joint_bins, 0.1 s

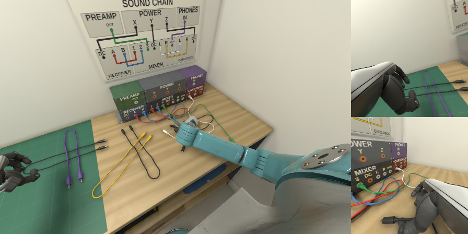R joints 21 34 -34 116 -15 -95 128, 515 -303 7, 61 10 -78, 16 -99 0, 43, tips 15 8 114, 14 89 115, 6 44 75. L joints 31 54 -31 130 17 -69 78, 525 242 119, 38 -28 -88, -90 -32 -29, 12, tips 17 -28 107, 17 -66 108, 6 -44 74. Torso joints 274. Base. Head -31 45. Camera 151 -42 511, 61 -36 -71, -52 -86 0

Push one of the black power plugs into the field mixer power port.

131 126 127 129 128 125 126 113 128 128 128 128 127 128 128 128 128 128 128 128 128 128 128 128 31 128 128 128 128 128 128 128 128 128 128 128 128 128 128 128
